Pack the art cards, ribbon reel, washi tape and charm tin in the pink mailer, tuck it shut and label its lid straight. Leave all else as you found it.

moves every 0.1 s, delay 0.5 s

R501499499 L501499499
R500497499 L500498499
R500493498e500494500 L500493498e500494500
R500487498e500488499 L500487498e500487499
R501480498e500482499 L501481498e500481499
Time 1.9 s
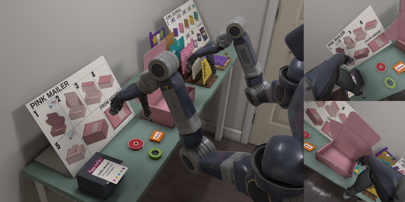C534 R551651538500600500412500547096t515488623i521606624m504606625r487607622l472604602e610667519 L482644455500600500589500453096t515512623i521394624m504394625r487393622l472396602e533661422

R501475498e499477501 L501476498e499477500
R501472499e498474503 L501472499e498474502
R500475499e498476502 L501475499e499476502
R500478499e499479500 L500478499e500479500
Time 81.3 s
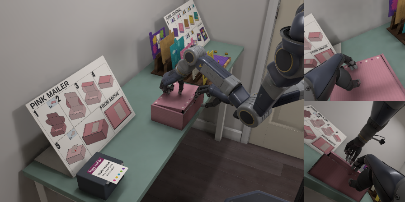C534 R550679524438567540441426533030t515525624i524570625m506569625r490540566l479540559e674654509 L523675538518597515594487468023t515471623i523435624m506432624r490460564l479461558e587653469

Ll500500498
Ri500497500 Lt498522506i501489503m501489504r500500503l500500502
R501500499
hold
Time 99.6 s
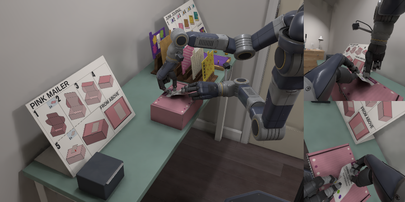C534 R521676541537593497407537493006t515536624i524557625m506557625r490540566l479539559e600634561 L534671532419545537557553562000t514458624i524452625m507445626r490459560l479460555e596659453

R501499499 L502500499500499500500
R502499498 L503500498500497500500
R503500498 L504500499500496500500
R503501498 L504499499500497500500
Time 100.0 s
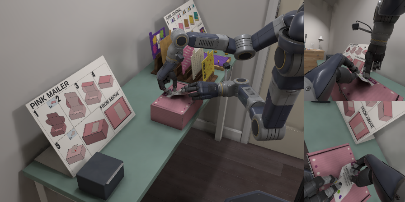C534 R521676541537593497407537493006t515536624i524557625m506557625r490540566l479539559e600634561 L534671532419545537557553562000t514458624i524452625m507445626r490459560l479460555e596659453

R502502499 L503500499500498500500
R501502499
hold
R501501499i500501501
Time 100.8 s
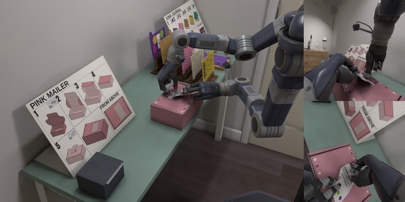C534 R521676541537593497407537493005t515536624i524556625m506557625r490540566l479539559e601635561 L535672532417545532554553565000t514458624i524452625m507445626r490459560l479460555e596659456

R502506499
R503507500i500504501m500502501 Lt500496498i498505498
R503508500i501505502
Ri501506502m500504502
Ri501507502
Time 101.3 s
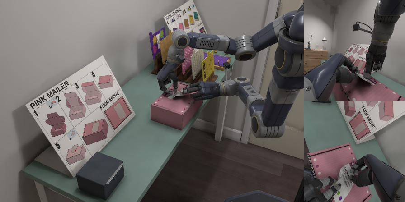C534 R521676541537593497407537493005t515536624i523555625m506557625r490540566l479539559e601635561 L535671532417545533554553565000t514458624i524452625m507445626r490459560l479460555e596659456

Ri501509502m501506503
Ri502509503m501507504
Ri502510503 L500498499t500497499i499503499m500501499
R504508500i502510503m501508504 L497495495t500499500i500501500m500501500
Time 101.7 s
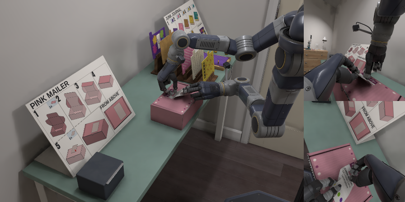C534 R521677540536593497407536493002t515536624i523553624m506554624r490540566l479539559e601635561 L535671532417545533554553565000t514458624i524452625m507446626r490459560l479460555e596659456

R504510500i502511503m501509504 L494492491t500501500i500499500m500499500
Ri502512503 L493492489t500501499i500497500m500497500
Rm501510505 L494493490t500500499i501495500m500495500
Ri502513504m500511505 L496495493t500498498i500497499m500495500
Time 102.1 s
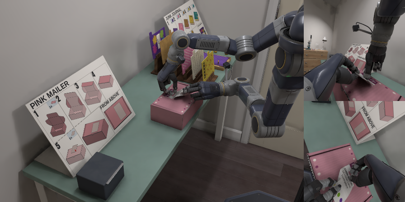C534 R521677541536593497407536493003t515536624i523554624m506554624r490540566l479539559e601635561 L535671532417545533554553565000t514459624i524452625m507446626r490459560l479460555e596659456

Lt501505498i501483501m500489500r500500502l500500502
Ri502514504m501513505 Lt502514498i501477501m500483500r500501503l500501502
Lt503519498m500483500r500502503l501501503
R504510501i503515504m501514505 Lt503519498i500484500r500501503
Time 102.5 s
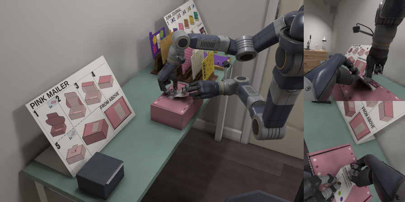C534 R521677540536593497407536493003t515536624i523554624m506554624r490540566l479539559e601635561 L533669529417545533554553565003t513467625i523454624m507445626r490459560l479460555e596660453

Ri503516504 Lt504517499i499491500
Rm501514505 Lt504513499l500500501
Ri504517504m501514505 Lr500499501l500500501
Ri504518504m501515505 Lt503507501r500499501
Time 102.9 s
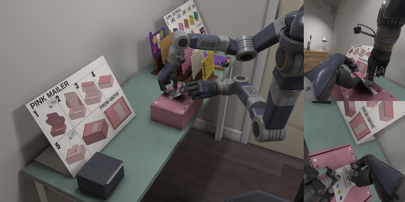C534 R521677540536593497407536493003t515536624i523554625m506554624r490540566l479539559e601635561 L532668528417545532554553565028t513475624i524435625m507431626r490460562l478461557e596660452

Lt503506501
Ri504519503m501515505 Lt503504501r500500501
Rm501515505 Lt503503501
Ri504519503m501515505 Lt503502501
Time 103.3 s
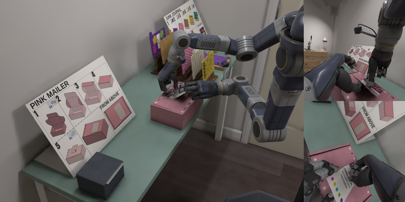C534 R522677540536593498407536493004t515536624i523554625m506555624r490540566l479539559e601635561 L532668527416545532554553565050t514488622i524423625m507423626r490460565l479461558e596660452

Ri504519504m501515506 Lt502501501
Rm501516506
Lt500498501
Lt498494500
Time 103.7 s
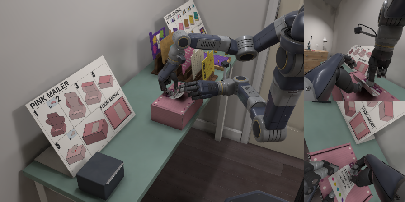C534 R522677541536593498407536493005t515536624i523556625m506556624r490540566l479539559e601635561 L532668528416545532554553565052t516490623i523423625m507423626r490460566l479461559e596660452

R501510500
Ri504518504 L498501497
Rm500515506 L498501495t499498500
L498501495
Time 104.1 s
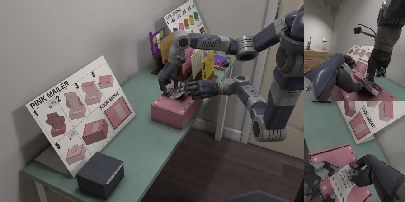C534 R522677541536593498407536493006t515536624i524557625m506557625r490540566l479539559e601635561 L533667528417545533554553565053t517490624i523423625m507423626r490460566l479461559e596660452

L498501496
L498501497
hold
R502510500
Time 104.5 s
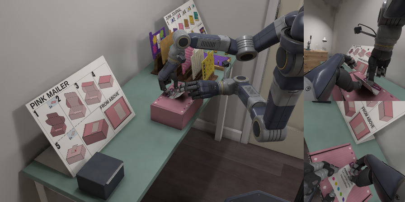C534 R522676541536593497407536493006t515536624i524557625m506558625r490540566l479539559e601635561 L533668527417545533554553565047t516485624i523423625m507423626r490460566l479461559e596660451

hold
hold
Rm501514504
hold
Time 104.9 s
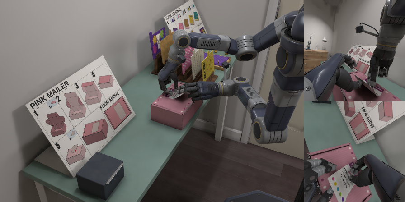C534 R522676541536593497407536493006t515536624i524558626m506558626r490540566l479539559e601635561 L532668526417545533554553565046t515484624i523423625m507423626r490460566l479461559e596660450

Ri504517503m501513504 L499501500
hold
Ri503516503
L499500500
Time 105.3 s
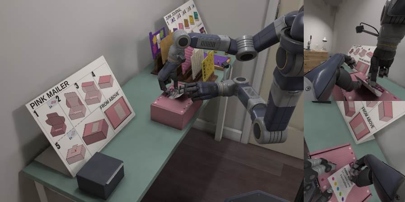C534 R522676541536593497407536493007t515536624i524558626m506558626r490540566l479539559e601635561 L532668526417545533554553565046t515484624i523423625m507423626r490460566l479461559e596660450

hold
R502510499500503498500m501512504
R502510499500506498500
R502510499500508498500
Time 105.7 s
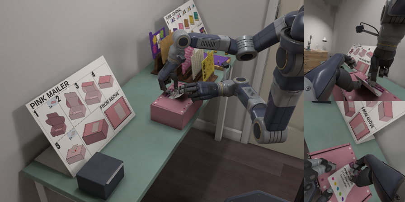C534 R522676541536593497407536493007t515536624i524558626m506558626r490540566l479539559e601635561 L532668526417545533554553565046t515484624i523423625m507423626r490460566l479461559e596660450

R502510499501508498500m501511504
R502510499501506499500i503515503
hold
Ri503515502m500510504
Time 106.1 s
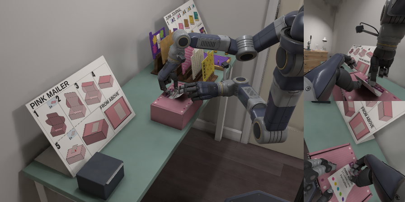C534 R522676541536593496407536496007t515536624i524558626m506559626r490540566l479539559e601635561 L532668526417545533554553565046t515484624i523423625m507423626r490460566l479461559e596660450

hold
Lt500498500i500502500m500502500
Rm500509504 L500501500499501501500t500495500i500505500m500506500
L501501501497502502500
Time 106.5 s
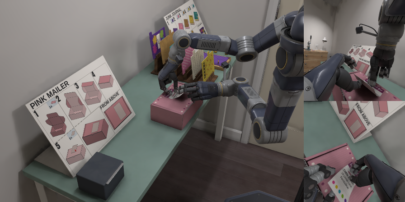C534 R521676541535593494407536505007t515536624i524558626m507559626r490540566l479539559e601636560 L532668526417545533554553565046t515484624i523423625m507423626r490460566l479461559e596660450

Ri502513503 L502502503494503503500t500495500i500505500m500506500
R503510500 L503503505491506505500t500496500i500504500
Rm501509503 L503503506488508506500t500496499m500503499
Ri502513503 L503503505487508507500t499500500i500501500m500501500
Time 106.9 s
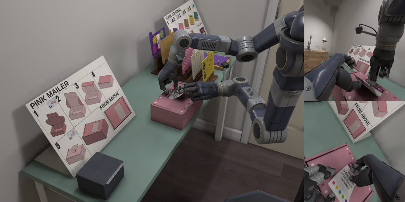C534 R521676540535593494407536505007t515536624i524559625m506558626r490540566l479539559e601636560 L532668526417545533554553565044t515483624i523424625m507424626r490460566l479461559e596660450

Ri502512503 L503502504487508507500t500496499i500502499m500502499
L502501504487508507500t500501500i500501500m500499500
L502501504487508508500t500499500
Rm501508503 L502502503487508508500i500499501
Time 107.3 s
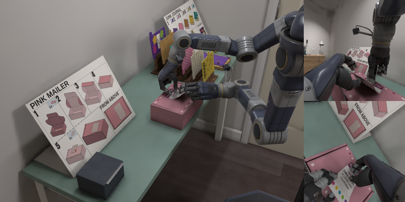C534 R521676540535593494407535505007t515536624i524559625m506558626r490540566l479539559e601636560 L533669528416543534555563555032t515477624i523430625m507430626r490460566l479461559e596660448

L502502503486508507500
R503510500500500498500i502512503 L502502503487508507500
L502502504487509507500
Ri502511504 L502502504487509507500
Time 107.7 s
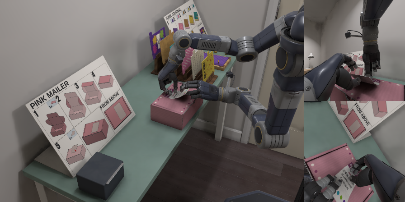C534 R521676540535593493407535505007t515536624i524558625m506558625r490540566l479539559e601636560 L534670530416541535552578534029t515475624i523431625m507431625r490460566l479461559e595661443

L502502503487508507500
R504510500 L503503503488507506500
Rm501507503 L502502503491506505500
Ri503514502 L501501501494504504500
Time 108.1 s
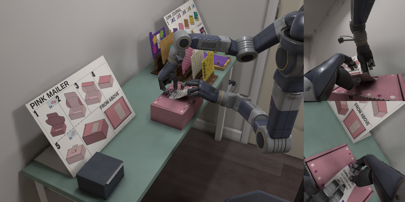C534 R521676540535593493407536505007t515536624i524558625m506558625r490540566l479539559e601636560 L535671532416539538545589510030t515475624i523431626m507430625r490460566l479461559e596661438

Ri503515502m500506503 L501500500497502502500
hold
Ri502514502m500506503 L500500500
Rm500505503
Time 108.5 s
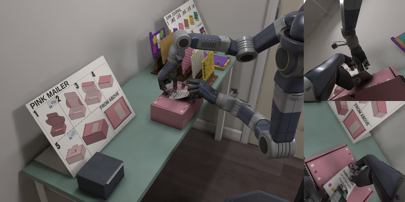C534 R521676540535593493407535505006t515536624i523556627m507559626r490540566l479539559e601636560 L536671533417538540536593488030t515475624i523431626m507430625r490460566l479461559e596661433

hold
Ri503513502
hold
L501499501
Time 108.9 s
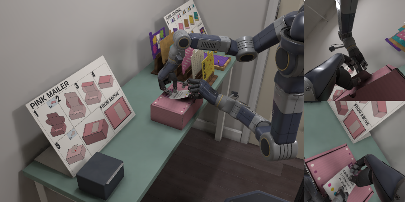C534 R521676540535593493407535505007t515536624i524557626m506559626r490540566l479539559e601636560 L536672534417537541533593484030t515475624i523431626m507430625r490460566l479461559e597661432

hold
Ri502512503
Rm500505503
hold
Ri502511503 Lt500496500i500507499m500505500
hold
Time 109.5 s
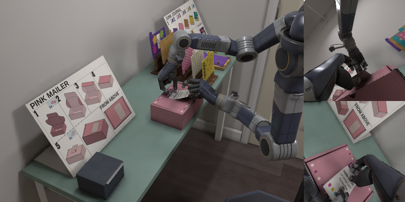C534 R521676540535593493407535505007t515536624i524558625m506558626r490540566l479539559e601636560 L537671534417537541533593484030t515475624i523431626m507430625r490460566l479461559e597661432

Lt500496500
Rm501506502 Lt500497500i500504500m500505500
Lt500497500i500503500m500505500
Lt500497500i500503500
Lt500496500i500504500m500505500
Ri502511503 Lt500496500i500504500m500505500
